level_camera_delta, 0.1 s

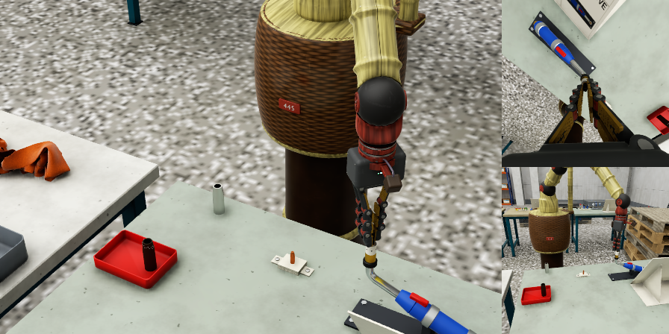R 192 990 1185, 0 100 0, -96 0 -26, 8. Base. Camera 1209, -2 58 82, 100 3 0

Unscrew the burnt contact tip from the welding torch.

R499500499500466500492 B500500500
